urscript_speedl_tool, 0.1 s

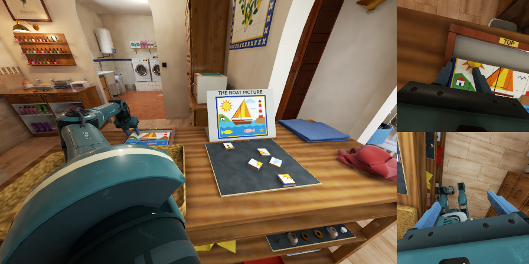R 392 45 -92, 0 100 0, 55 0 -84, 110. L -396 408 690, -2 94 34, 100 0 7, 49. Base. Head 57 30. Camera 443, 0 50 87, 100 0 0

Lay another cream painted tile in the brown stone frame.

speedl(in_tool([0.000, 0.000, 0.000, 0.00, 0.00, 0.00]), a=5) # right
rq_move(0) # right
speedl(in_tool([0.000, 0.000, 0.000, 0.00, 0.00, 0.00]), a=5) # left
rq_move(106) # left
set_base([0.000, 0.000, 0.00])
set_head([0.00, 0.00])
